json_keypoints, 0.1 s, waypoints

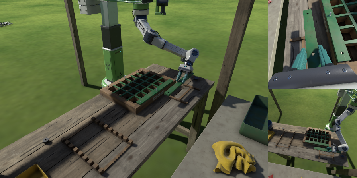R 925 -285 99, 1 -71 -71, -100 -1 0, 38. Base. Camera 1410 -1368 748, -56 64 -53, 76 64 -2
{"arm": {"points": [924.3, -200.3, 183.4, 954.3, -285.0, 98.8, 896.6, -285.6, 98.6]}, "base": [0.0, 0.0, 0.000]}

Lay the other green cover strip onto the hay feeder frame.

{"arm": {"points": [903.6, -209.0, 200.5, 914.3, -294.2, 116.0, 893.7, -294.3, 116.0]}, "base": [0.0, 0.6, 0.000]}
